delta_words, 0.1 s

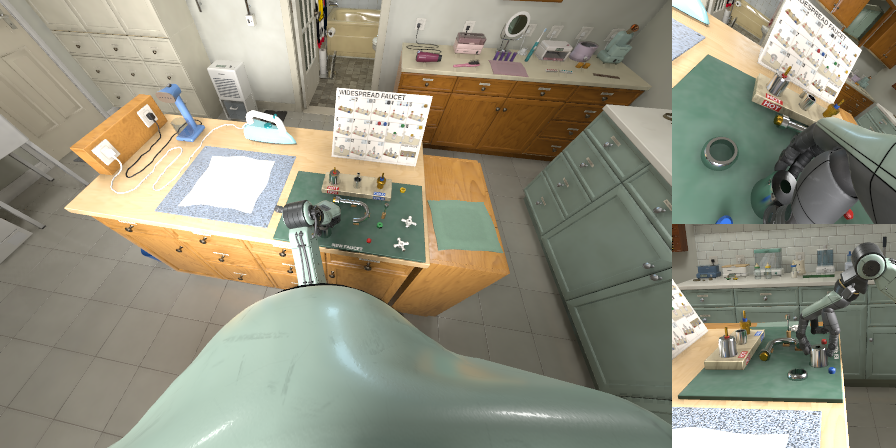R -44 706 461, 0 100 0, 55 0 83, 42, tips 19 25 149, 31 86 150, 8 87 150, -13 48 79. Camera 762, 0 83 56, 100 0 0

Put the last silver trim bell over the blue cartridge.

R right 1 up 1 away 1 close 16t501517496i499492498m500494498r500500496
